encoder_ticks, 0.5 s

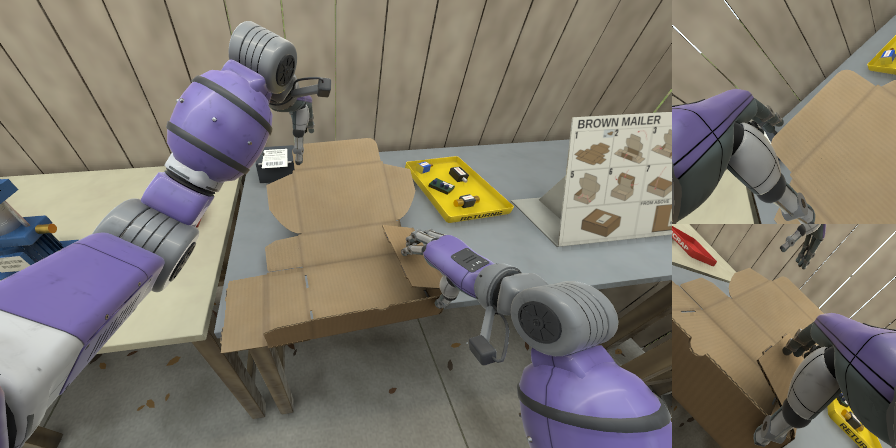R joints 43 14 -18 119 -145 66 160, 519 -24 875, 36 23 -90, 60 68 42, 96, tips 16 -9 123, 21 98 126, 4 106 125, -12 107 121. L joints 87 28 -23 86 23 -92 27, 676 271 1014, 12 3 -99, -97 -22 -13, 96, tips 16 12 123, 21 -106 124, 4 -106 125, -13 -107 122. Torso joints 389. Base. Head 19 42. Camera 178 27 1275, 70 24 -67, 33 -95 0
2537,2203,1843,3404,397,2797,3873,96,16,-9,123,21,98,126,4,106,125,-12,107,121,3039,2369,1790,3022,2305,1005,2354,96,16,12,123,21,-106,124,4,-106,125,-13,-107,122,389,0,0,2048,2264,2528

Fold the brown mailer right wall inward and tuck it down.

2537,2203,1842,3402,398,2796,3872,94,15,-8,123,22,97,127,4,106,125,-12,107,122,3057,2364,1787,2999,2288,1009,2363,96,16,12,123,21,-106,124,4,-106,125,-13,-107,122,389,0,0,2048,2264,2528
